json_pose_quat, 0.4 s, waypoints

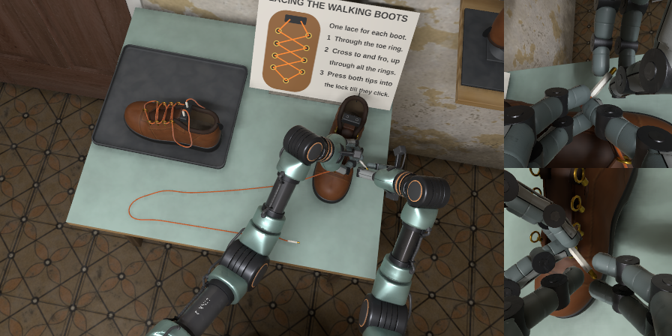R 692 -65 886, 36 51 -78, 42 -84 -35, 4, tips 0 -12 145, 12 12 147, -12 8 145. L 709 -27 892, 37 -55 -75, -92 -14 -36, 0, tips 0 4 147, 12 -6 147, -12 -2 147. Base. Camera 131 58 2144, 34 11 -93, 34 -94 1
{"right": {"position": [0.692, -0.065, 0.886], "rotation": [0.232, -0.928, -0.168, -0.238], "gripper": 0.004, "thumb": [0.000, -0.012, 0.145], "index": [0.012, 0.012, 0.147], "middle": [-0.012, 0.008, 0.145]}, "left": {"position": [0.709, -0.027, 0.892], "rotation": [0.070, 0.668, -0.654, 0.349], "gripper": 0.000, "thumb": [0.000, 0.004, 0.147], "index": [0.012, -0.006, 0.147], "middle": [-0.012, -0.002, 0.147]}, "base": [0.000, 0.000, 0.000]}

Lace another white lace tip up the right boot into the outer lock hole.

{"right": {"position": [0.688, -0.072, 0.888], "rotation": [0.230, -0.928, -0.171, -0.238], "gripper": 0.008, "thumb": [0.000, -0.013, 0.145], "middle": [-0.012, 0.012, 0.146]}, "left": {"position": [0.709, -0.027, 0.893], "rotation": [0.079, 0.676, -0.644, 0.350], "thumb": [0.000, -0.002, 0.143], "index": [0.012, -0.001, 0.145], "middle": [-0.012, 0.002, 0.145]}}
